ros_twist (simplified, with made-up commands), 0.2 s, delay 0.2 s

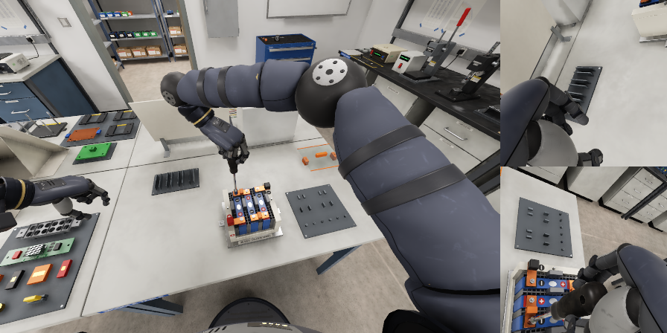R 508 29 304, 0 -1 -100, -32 -95 0, 30, tips 16 23 125, 24 68 126, 6 67 126, -10 42 56, -22 42 51. L 389 401 243, 0 0 -100, -82 57 0, 19, tips 15 -23 125, 16 -70 125, 6 -43 74, -10 -40 66, -21 -39 59. Base. Camera 129 -4 675, 67 -4 -74, -5 -100 0

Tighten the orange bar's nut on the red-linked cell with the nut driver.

right_twist: {linear: {x: -0.003, y: -0.002, z: 0.001}, angular: {x: 0.00, y: 0.01, z: 2.07}}
right_gripper: {position: 0.045}
right_thumb: {thumb_x: -0.005, thumb_y: 0.002, thumb_z: 0.000}
right_index: {index_x: 0.000, index_y: 0.000, index_z: 0.000}
right_middle: {middle_x: 0.000, middle_y: 0.007, middle_z: 0.000}
right_ring: {ring_x: 0.000, ring_y: -0.005, ring_z: 0.022}
right_little: {little_x: -0.003, little_y: -0.004, little_z: 0.019}
left_twist: {linear: {x: 0.000, y: 0.000, z: 0.000}, angular: {x: 0.00, y: 0.00, z: 0.00}}
left_gripper: {position: 0.019}
left_thumb: {thumb_x: 0.000, thumb_y: 0.000, thumb_z: 0.000}
left_index: {index_x: 0.000, index_y: 0.000, index_z: 0.000}
left_middle: {middle_x: 0.000, middle_y: 0.000, middle_z: 0.000}
left_ring: {ring_x: 0.000, ring_y: 0.000, ring_z: 0.000}
left_little: {little_x: 0.000, little_y: 0.000, little_z: 0.000}
cmd_vel: {linear: {x: 0.000, y: 0.000}, angular: {z: 0.00}}
